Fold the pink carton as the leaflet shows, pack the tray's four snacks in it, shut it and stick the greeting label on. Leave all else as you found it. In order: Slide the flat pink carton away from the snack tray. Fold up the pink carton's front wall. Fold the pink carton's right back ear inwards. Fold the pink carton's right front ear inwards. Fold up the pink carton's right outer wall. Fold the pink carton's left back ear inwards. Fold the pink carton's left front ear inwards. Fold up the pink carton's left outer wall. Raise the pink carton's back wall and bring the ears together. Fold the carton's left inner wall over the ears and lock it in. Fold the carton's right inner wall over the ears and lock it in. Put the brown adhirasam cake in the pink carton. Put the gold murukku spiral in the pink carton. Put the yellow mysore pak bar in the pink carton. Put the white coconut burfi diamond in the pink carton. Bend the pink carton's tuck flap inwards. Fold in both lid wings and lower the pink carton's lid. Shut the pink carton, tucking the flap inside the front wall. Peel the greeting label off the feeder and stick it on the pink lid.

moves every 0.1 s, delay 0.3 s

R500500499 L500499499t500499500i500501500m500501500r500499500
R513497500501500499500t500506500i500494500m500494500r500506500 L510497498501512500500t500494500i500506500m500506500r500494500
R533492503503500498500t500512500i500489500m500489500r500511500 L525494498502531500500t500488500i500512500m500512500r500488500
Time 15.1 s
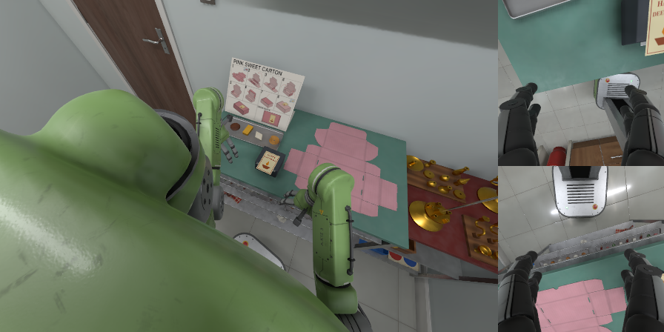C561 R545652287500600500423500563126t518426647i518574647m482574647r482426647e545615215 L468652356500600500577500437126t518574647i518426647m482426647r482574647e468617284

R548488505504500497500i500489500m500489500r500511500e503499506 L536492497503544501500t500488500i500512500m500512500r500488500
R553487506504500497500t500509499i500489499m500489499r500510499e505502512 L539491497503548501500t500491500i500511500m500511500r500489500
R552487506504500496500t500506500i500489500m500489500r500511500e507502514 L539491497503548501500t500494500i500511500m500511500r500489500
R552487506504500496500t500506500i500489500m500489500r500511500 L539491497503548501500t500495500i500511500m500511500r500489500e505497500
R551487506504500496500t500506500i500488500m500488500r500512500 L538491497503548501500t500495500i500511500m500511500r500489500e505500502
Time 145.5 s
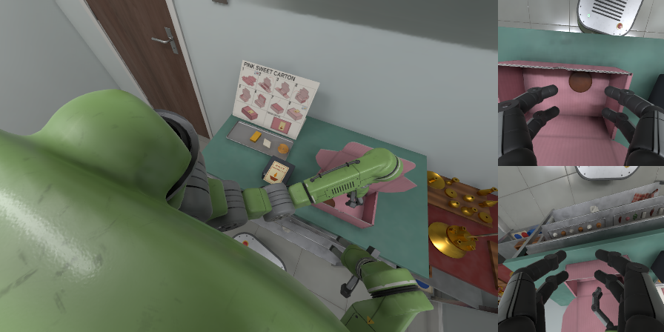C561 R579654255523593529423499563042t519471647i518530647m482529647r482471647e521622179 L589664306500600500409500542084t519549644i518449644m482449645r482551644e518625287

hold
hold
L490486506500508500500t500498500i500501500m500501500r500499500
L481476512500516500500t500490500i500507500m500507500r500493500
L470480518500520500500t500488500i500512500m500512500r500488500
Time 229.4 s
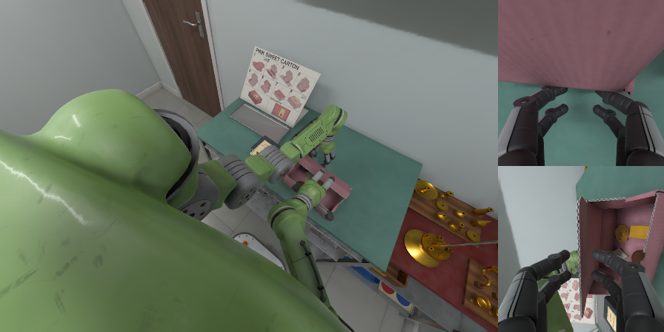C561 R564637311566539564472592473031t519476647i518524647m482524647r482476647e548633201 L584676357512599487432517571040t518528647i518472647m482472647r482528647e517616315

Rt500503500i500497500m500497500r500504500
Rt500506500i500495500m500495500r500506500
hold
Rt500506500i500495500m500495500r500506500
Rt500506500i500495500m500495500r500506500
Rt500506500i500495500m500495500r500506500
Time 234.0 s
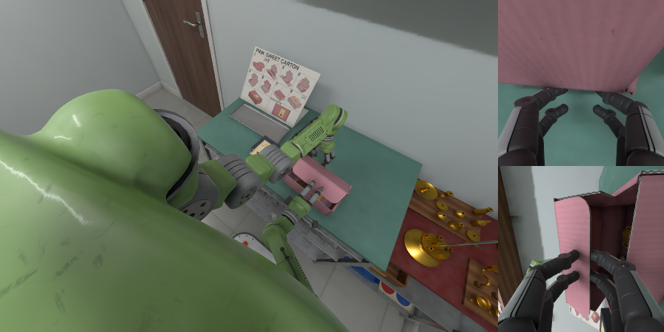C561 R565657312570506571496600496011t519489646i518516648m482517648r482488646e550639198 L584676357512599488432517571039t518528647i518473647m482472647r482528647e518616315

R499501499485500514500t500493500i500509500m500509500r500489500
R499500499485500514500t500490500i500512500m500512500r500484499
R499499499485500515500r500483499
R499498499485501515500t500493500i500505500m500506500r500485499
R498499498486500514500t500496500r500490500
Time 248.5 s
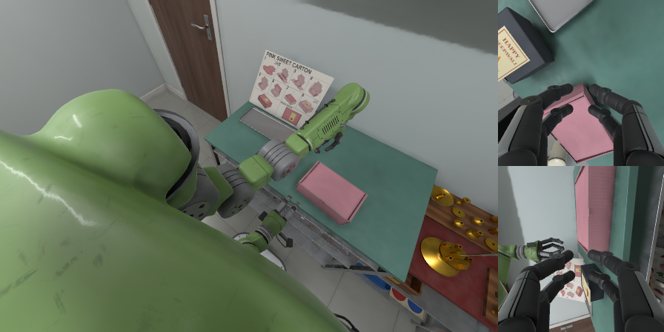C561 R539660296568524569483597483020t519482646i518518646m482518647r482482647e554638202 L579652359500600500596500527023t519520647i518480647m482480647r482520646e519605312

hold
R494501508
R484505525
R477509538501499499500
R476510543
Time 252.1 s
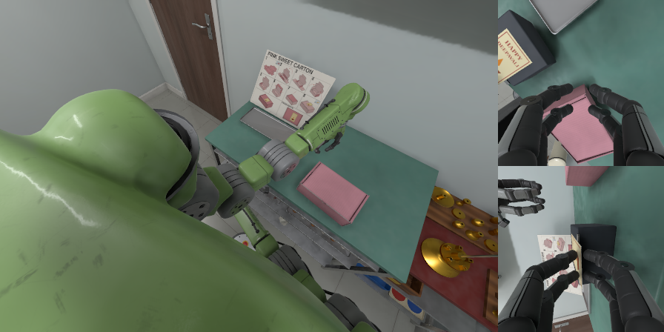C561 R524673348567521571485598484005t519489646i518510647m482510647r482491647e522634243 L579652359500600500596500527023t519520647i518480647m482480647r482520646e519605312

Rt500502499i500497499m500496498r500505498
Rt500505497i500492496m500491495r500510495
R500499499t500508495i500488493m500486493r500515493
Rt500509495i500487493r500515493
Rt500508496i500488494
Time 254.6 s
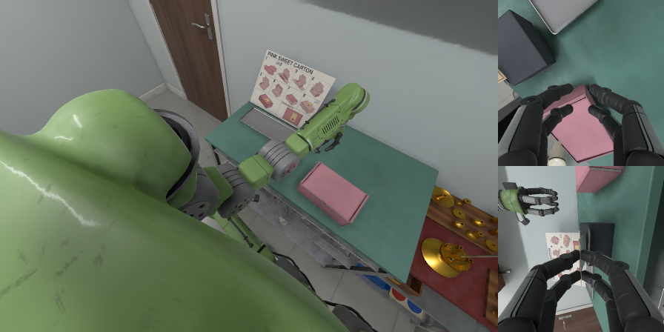C561 R510661334566522572485598484000t519493646i518505646m482505646r482494646e522635233 L579652359500600500596500527023t519520647i518480647m482480647r482520646e519605312

R555487481499501501500
R555488480499501501500
R554489480499501501500
R553492480499501500500
R553495481499502500500
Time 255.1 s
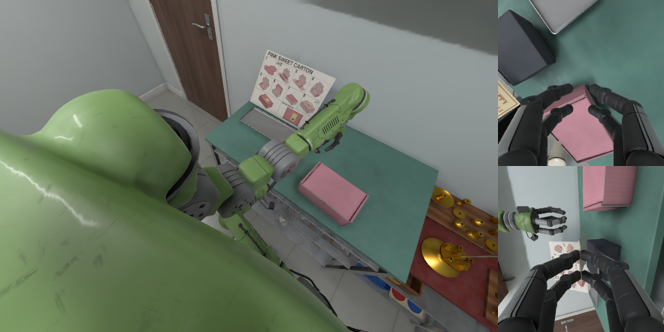C561 R533654324566525571482597482000t519493646i518505646m482505646r482494646e538639218 L579652359500600500596500527023t519520647i518480647m482480647r482520646e519605312

R554499481
R554502481499501501500
R554504480
R553505480499501501500
R553505480499501501500
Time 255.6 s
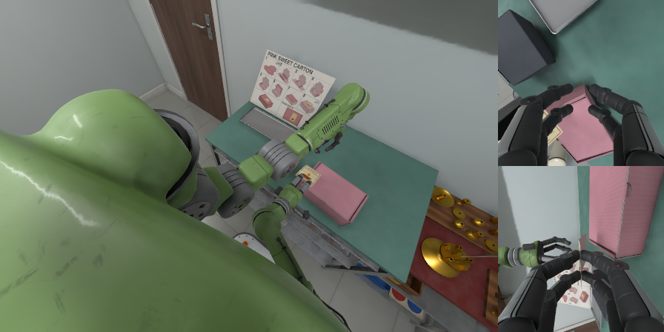C561 R561652314566528569480596480000t519493646i518505646m482505646r482494646e549638199 L579652359500600500596500527023t519520647i518480647m482480647r482520646e519605312

R550505481499501501500
R531503488
R511501495
hold
hold
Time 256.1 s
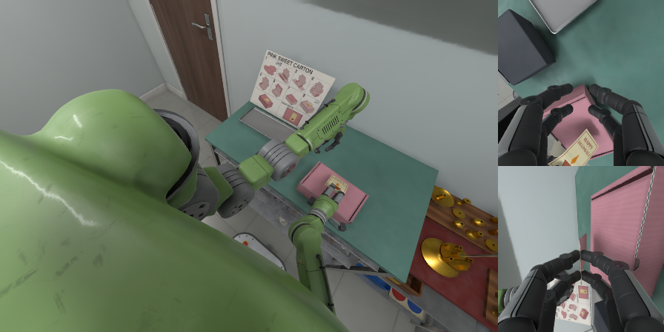C561 R586654306566531568478595478000t519493646i518505646m482505646r482494646e545635186 L579652359500600500596500527023t519520647i518480647m482480647r482520646e519605313

hold
hold
R499500500
hold
hold
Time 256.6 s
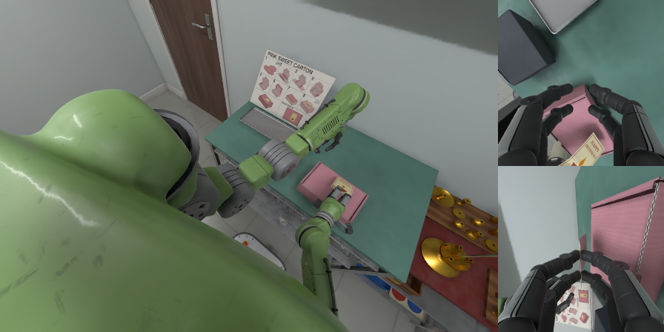C561 R586655306566531568478595478000t519493646i518505646m482505646r482494646e545635186 L579652359500600500596500527023t519520647i518480647m482480647r482520646e519605312

hold
R503506499 L504500487500507500500
R506512499 L509500474500515500500
R505514499 L511501468500518500500
R501511499499500501500 L511500468500518500500
R499508499495500505500t500507497m500486493r500513494 L511501468500518500500
R499507498490500510500 L512501468500518500500
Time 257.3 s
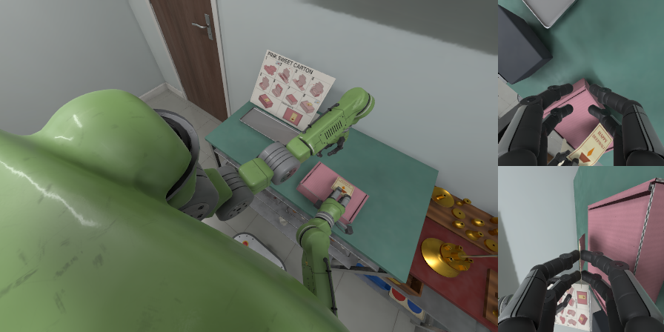C561 R588659306566531568478595478000t519493646i518505646m482505646r482494646e544636186 L582653349500600500600500508023t519520647i518480647m482480647r482520646e519606308

R498506498488501512500 L512501469500518500500
R497506499488500512500 L511500470500518500500
R498503500492500508500e498493510 L511502475500518500500e502501493
L512504480500518500500e507499492
L513505483499517500500
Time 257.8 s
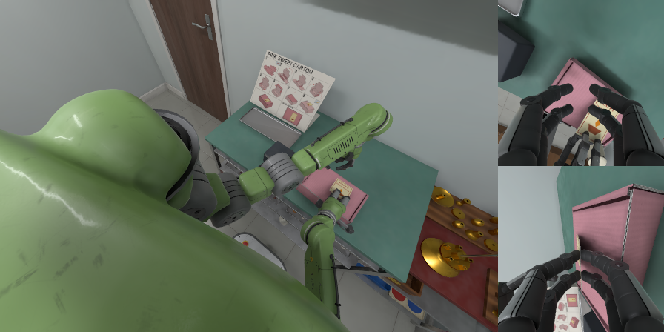C561 R588664305559553561463585463000t519493646i518505646m482505646r482494646e543634190 L589654333500600501597500475023t519520647i518480647m482480647r482520646e521607300

L512506483499517500500
L512505483500517499500
L512505483500518499500
L512505483500518499500
L511506484500516499500
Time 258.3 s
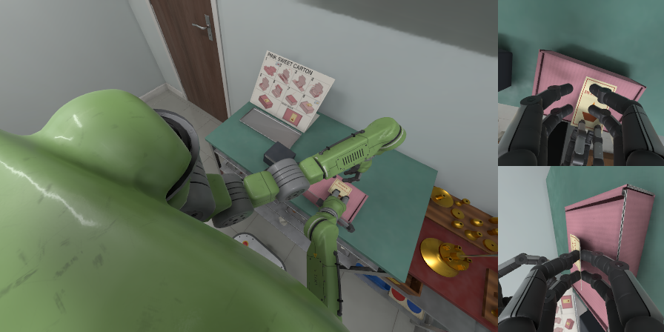C561 R588665305559554560461584462000t519493646i518505646m482505646r482494646e542634191 L595657325500600500586500449023t519520647i518480647m482480647r482520646e525607296

L504511488500510500500
L497516492
L495518495
R498500500 L495518497
R500502501499500501500 L497516498
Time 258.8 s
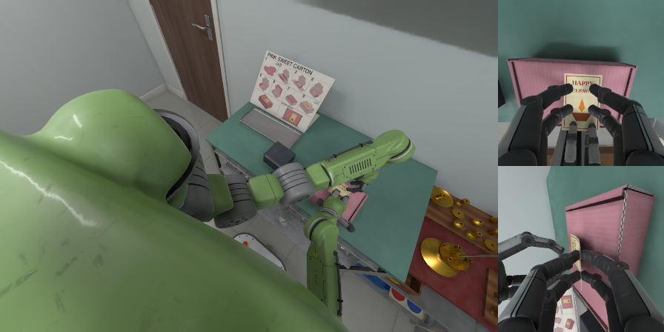C561 R588665305559554560461584462000t519493646i518505646m482505646r482494646e542634191 L599662319499600500573501431023t519520647i518480647m482480647r482520646e527608294

R502503502498500501500 L498514499
R502502502 L499513499
L498513500
L498511500
L497510500
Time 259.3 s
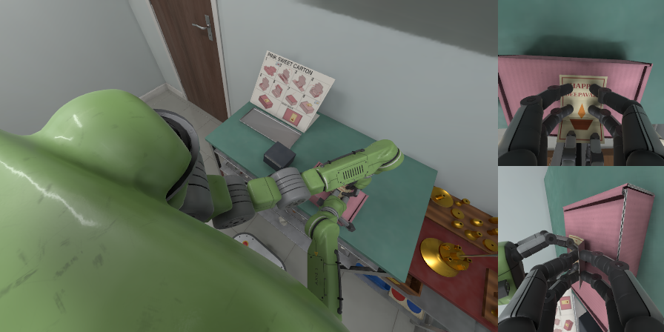C561 R589667306558556559460583460000t519493646i518505646m482505646r482493647e542634192 L599670318500600500573500432023t519520647i518480647m482480646r482519646e526612293

hold
Lt500501500r500502501
R500500500500500500500
Li500500501
Lt500501501m500499501
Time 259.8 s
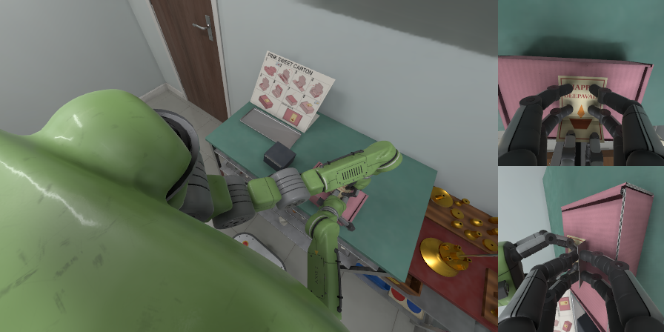C561 R589667306558556559460583460000t519493646i518505646m482505646r482493647e543634193 L599670318501600501573500432023t519519646i518480646m482480646r482519646e526612293

hold
R500500500500500500500
Lt500502501r500502501
Lm500499501
Lr500503501
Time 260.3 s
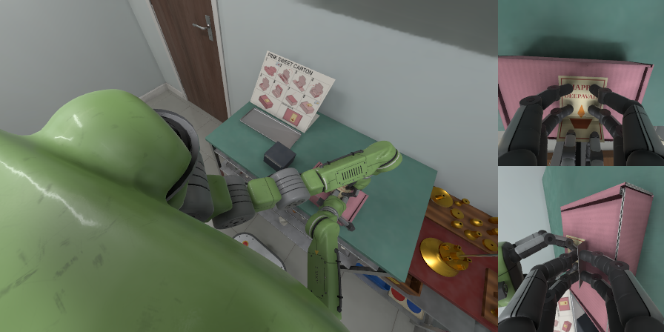C561 R589668306558557559460582460000t519493646i518505646m482505646r482493647e543634193 L599670318501600501573500432023t519520646i518480646m482480646r482519646e526613293

R500500500m500487493 Li500499502
Rm500488493r500513493 Lt499502501
Rt500507496m500489493r500512493 Lm500498501
Ri500490495m500489494 Lr500503502
Li500498502
Rt500503498i500495497m500495497r500506497
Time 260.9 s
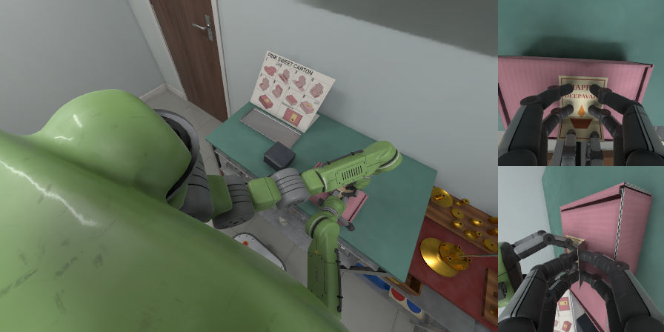C561 R589668306558557559460582460000t519493646i518505646m482505646r482493647e543634193 L599670318501600501573500432023t518520646i518481646m482481646r482520646e526613293

Rt500499500i500501500m500501500r500499500 Lm500497501
Rt500498500i500502500m500503500r500497500 Lt500502501r500503501
Rt500497500i500503500m500503500r500496500 Li500497502
Rt500497500i500503500m500503500 Lm500497501
Rt500497500i500503500m500503500r500497500 Lt501502501
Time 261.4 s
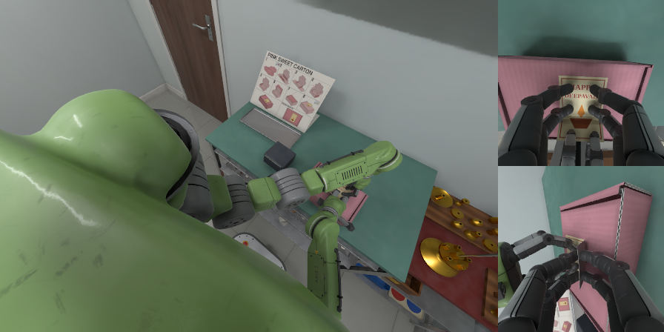C561 R589668306558557559460582460000t519491646i518505646m482507645r482492646e543634193 L599670318501600501573500432023t518520647i518481647m482480647r482520647e526613293

Rt500493500i500510500m500508500r500492500
Ri500511501m500507501
Ri500511501m500506501
Rt500499501i500509502r500498501 Lr500504501
R499499500 Li500496502
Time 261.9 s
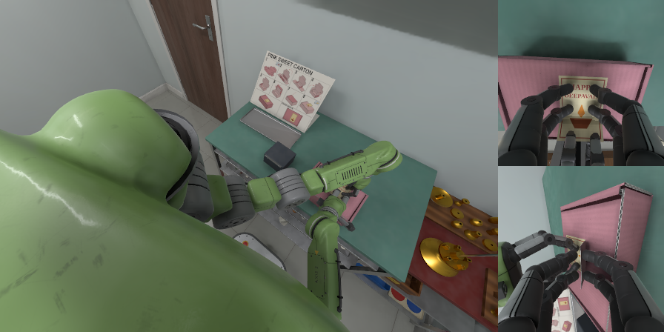C560 R589668306558557559460582460010t519485646i518512645m482513645r482486646e543634193 L600670318501600501573500432023t518520647i518481647m482480647r482520647e526613293

R497495498r500501500
R496493498501500500500i500506501
R496494498
Ri500497500m500496498
R496497498i500495499m500494497 Li500496501
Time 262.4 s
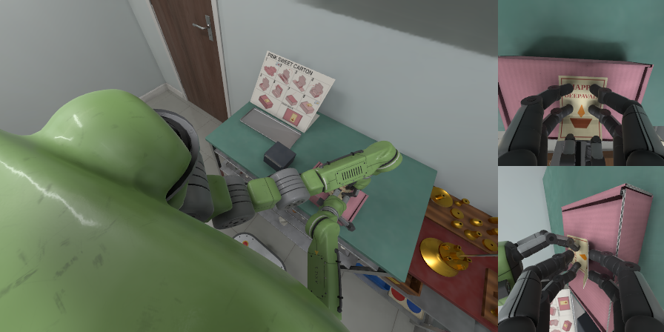C561 R589666305558556559461583460022t519483647i518521647m482521648r482483647e543634193 L599670318501600501573500432023t519520647i518480647m482480647r482520647e526613293

Rm500493497
R497497499m500492496 Lr500503500
R497497498m500492496
R497497498i500499500m500492496
R497497498m500491495
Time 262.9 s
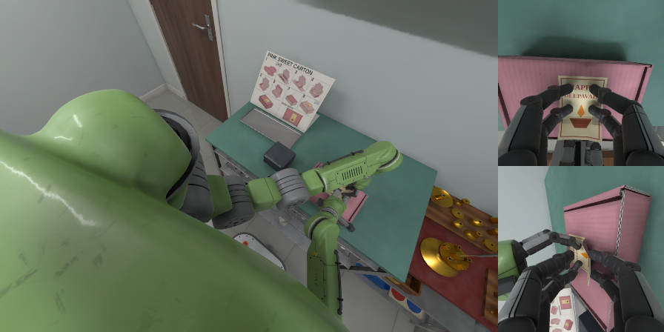C561 R588665305559556559461583460019t519483647i518518646m482521648r482483646e543634192 L599670318501600501573500432023t519519647i518480646m482480647r482520647e526613293

R497496498
R497496498m500491495 Lt500503501r500500501
R497496498
R496496498m500492496
Rm500501501 Lt500504501i500497502m500499500r500499500
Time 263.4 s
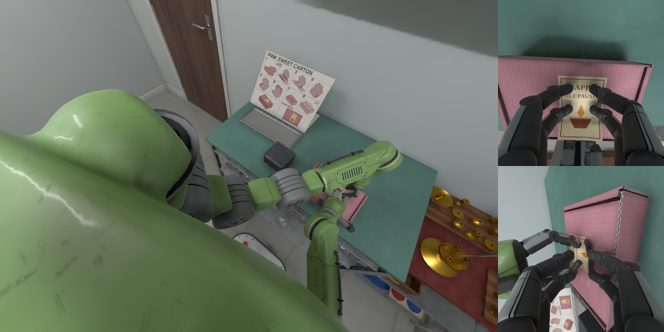C561 R588665305559556559461583460018t519483647i518517646m482519647r482483646e543634191 L599670318501600501573500432023t519519647i518480646m482479647r482522647e526613293

R499500500m500505503
R499500500 Lr500498500
R499499500
R499499500 Lr500497500
R499499500 Li500496502
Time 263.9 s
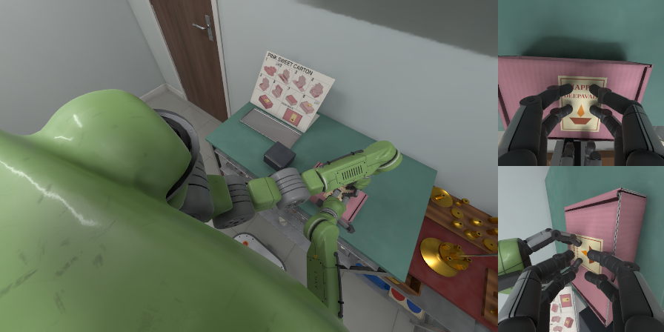C560 R587664304558556559460583460018t519483647i518517646m482515645r482483646e543633191 L600670318501600501573500432024t519520647i518480646m482479647r482522647e526613293

R499499500 Lr500496500
R499499500
R500499500 Lr500496500
R498499498
R493499493 Lm500500501
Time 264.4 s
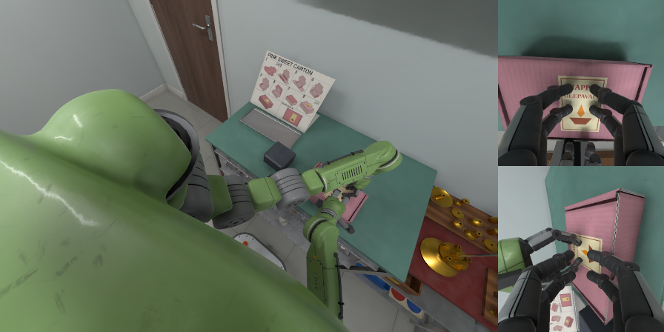C560 R586663304558556559460583460018t519483647i518517646m482516646r482483646e543633190 L600670318501600501573500432024t519520647i518480646m482479647r482521647e526613293

R489499490
R489499489
R491499491
Li500496503
hold
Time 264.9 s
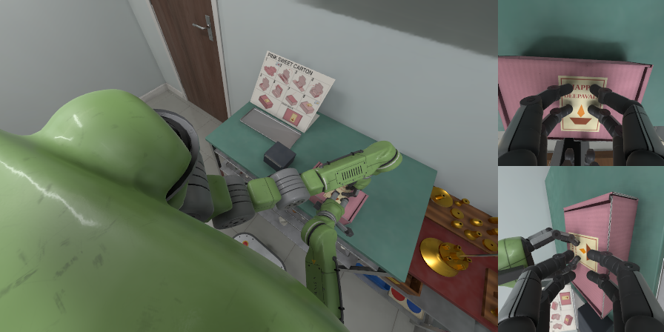C560 R583662300558556559460583460018t519483647i518517646m482516646r482483646e545632186 L600670318501600501573500432024t519520647i518480646m482480647r482519647e526613293

Lr500500499
Lm500499500r500501500
Li500495502m500499500r500502500
Li500494502
R501501501
hold
Lr500501500
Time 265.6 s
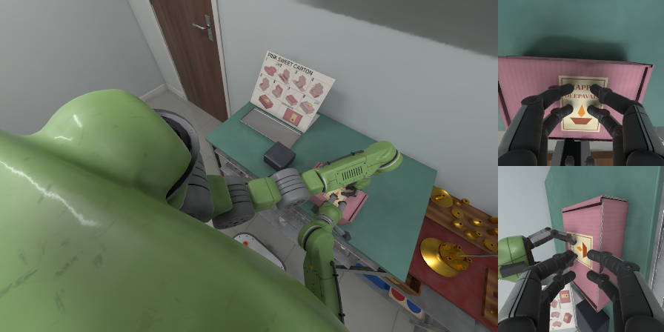C560 R581662298558556559460583460018t519483647i518517646m482516646r482483646e545631185 L600670318501600502573500432024t519521647i518481647m482480647r482519646e526613293

Lt499502501
hold
R500501500500500499500 Li500494502
R495506496504500496500
R488512492509500491500 Lt500502501m500501500
R484516489512500489500
R483517489512499488500
